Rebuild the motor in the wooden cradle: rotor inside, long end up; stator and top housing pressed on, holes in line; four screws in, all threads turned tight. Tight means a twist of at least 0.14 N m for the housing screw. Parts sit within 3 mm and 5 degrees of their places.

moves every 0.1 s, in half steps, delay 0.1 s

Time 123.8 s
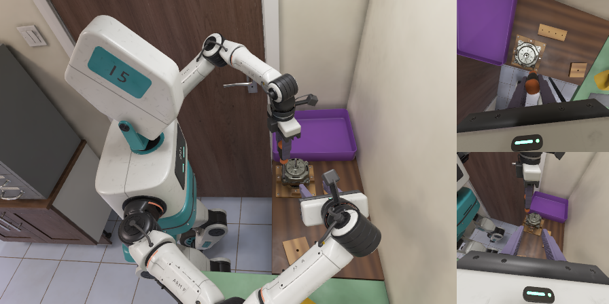C549 R531664354493564577600500509050e476660276 L517687402500600500551500414029e472619463

L499500497500390500500
L501502498500396500500
L501508498500420500500
L501514498500456500500
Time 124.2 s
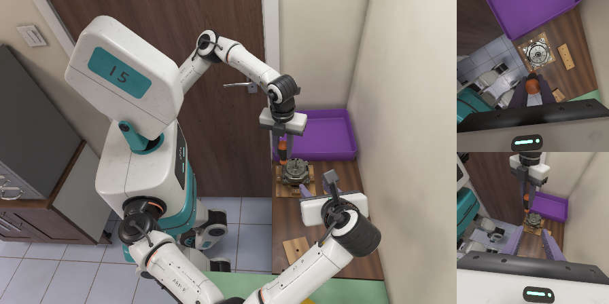C549 R531664354493564577600500509050e476660276 L517687402500600500596500472029e469614459

L500512500500522500500
L498508504500582500500
L498508504500608500500
L504508502501612503500
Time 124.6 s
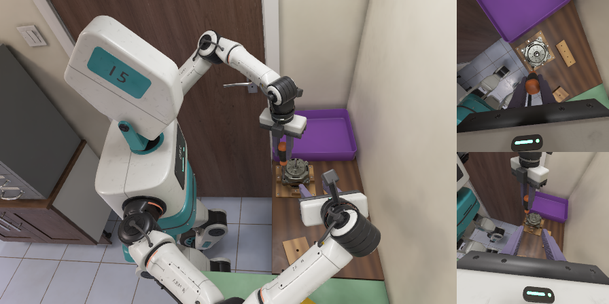C549 R531664354493564577600500509050e476660276 L517688402501600500575500434029e471617462

L504508502501612503500e516524509
L500508504500612500500e512520514
L499508506498612499500e513524516
L505508504499612502500e513528510
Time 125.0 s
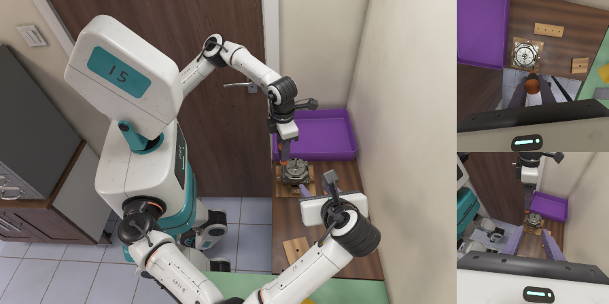C549 R531664354493564577600500508050e476660276 L517688403501600500501500400029e474622464

L506508502501612503500
L503508503500612500500
L504508502500612500500
L504508502500612500500
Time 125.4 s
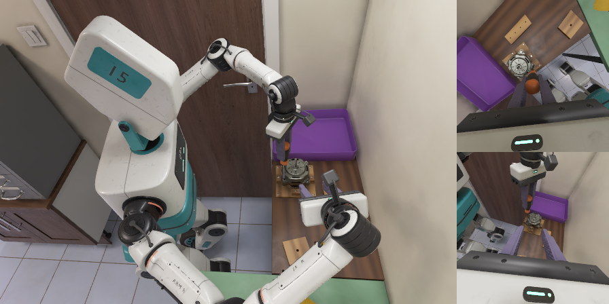C549 R531664354493564577600500509050e476660276 L518688403500600500426500432029e476627465

L504508502500612500500
L504508502500612500500e510520502
L502508501500612500500e509516499
L503508497502612501500e508518497
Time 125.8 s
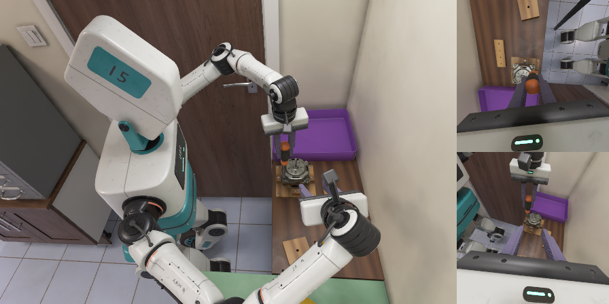C549 R531664354493564577600500509050e476660276 L518688403500600500400500509029e478631465

L503508497502612501500e509520495
L503508499500612500500e509520499
L501508498500612500500e507520503
L501508498500612500500e506518501
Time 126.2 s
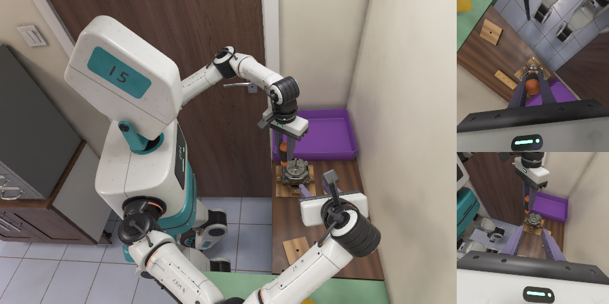C549 R531664354493564577600500509050e476659276 L518688402500600500440500580029e480634465

L500508500500612500500e506516501
L500508500500606500500
L500508500500566500500
L500508500500524500500
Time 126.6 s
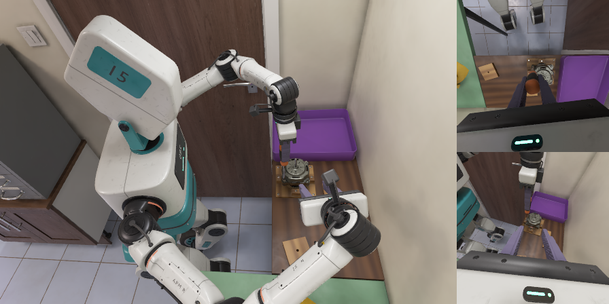C549 R531664354493564577600500509050e476659276 L518688402500600500505500600029e481637465

hold
hold
L504498502499498502500
L504490502499488502500
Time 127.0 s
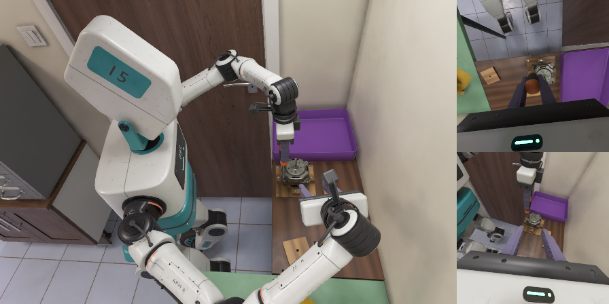C549 R531664354493564577600500509050e476660276 L518688402500600500506500600029e481637464

L502488501500450500500
L499494502501412498500
L499498502501394498500
L501500503500390500500
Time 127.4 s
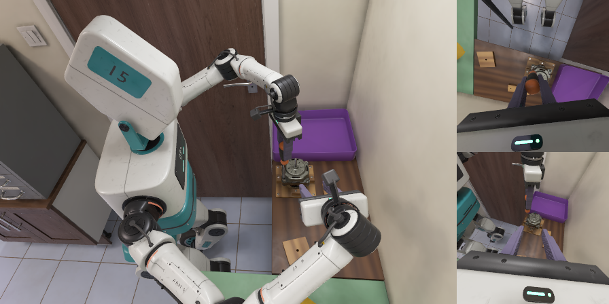C549 R531664354493564577600500509050e476660276 L519687402500600500451500587029e480634464

L501500503500390500500e493482501
L501500503500390500500
L499498502500392500500
L501498503500392500500
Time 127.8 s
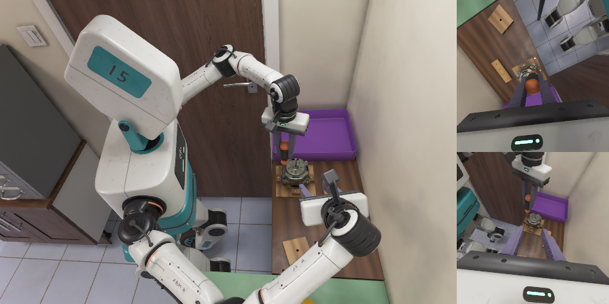C549 R531664354493564577600500509050e476659276 L519687402500600501402500522029e479631464

L499500502500390500500e490482502
L499500502500390500500
L496498500501390498500
L496500500501390498500
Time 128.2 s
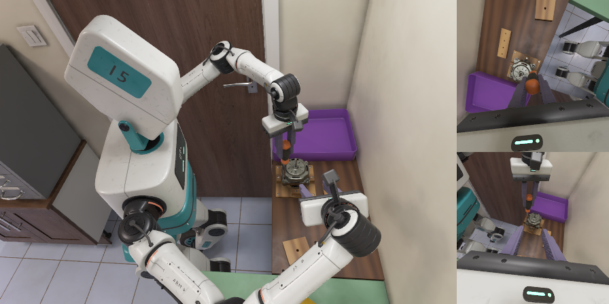C549 R531664354493564577600500509050e476659276 L518687403500600500418500442029e477627464

L499500502500390500500e487476499
L497498501498390499500
L495498496501390498500
L496500500500392500500
